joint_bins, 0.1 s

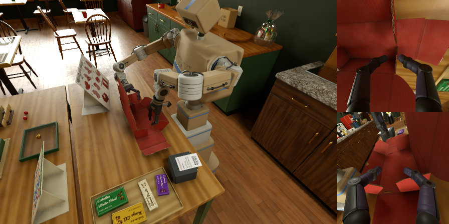R joints 57 36 -66 64 -61 44 129, 410 -113 100, -11 94 -31, 94 0 -35, 49, tips 0 -34 146, 0 32 147. L joints 104 21 -108 116 -67 -8 92, 380 131 116, 22 -13 -97, 4 99 -12, 22, tips 0 20 146, 0 -19 147. Torso joints 501. Base. Camera 624 819 825, -34 -67 -66, -90 44 2

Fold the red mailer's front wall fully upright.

128 128 128 128 128 128 128 131 128 128 128 128 128 128 122 127 125 129 130 122 129 46 128 128 128 128 128 128 128 128 128 128
